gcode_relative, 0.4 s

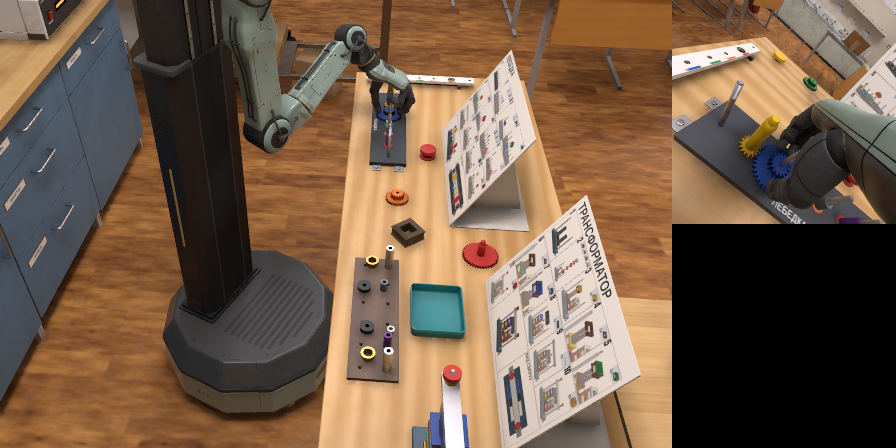R 268 401 41, 0 0 -100, 86 50 0, 44, tips 19 24 149, 30 87 150, 8 86 150, -13 51 71. Base. Camera 905 -1143 1053, -35 66 -66, 88 48 2

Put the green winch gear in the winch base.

G91 G1 X-0.1 Y0.0 Z28.1 A0.0 B0.0 C0.0 S46.4
M100 (thumb) -0.3 2.4 0.1
M100 (index) 0.5 -1.0 0.0
M100 (ring) 0.0 -1.5 5.2
